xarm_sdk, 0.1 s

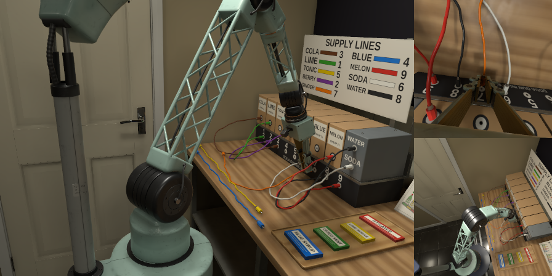R 321 -709 72, 0 -34 -94, 100 -1 0, 15. Base. Camera -791 156 638, 89 -32 -32, -33 -94 2
arm.set_servo_cartesian([321.0, -708.6, 72.2, -179.9, 19.9, 89.7])
arm.set_gripper_position(71)
base.move(0.0, 0.0, 0.0)

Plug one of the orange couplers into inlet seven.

arm.set_servo_cartesian([320.2, -718.6, 73.2, -179.9, 20.1, 89.6])
arm.set_gripper_position(0)
base.move(0.0, 0.1, 0.0)
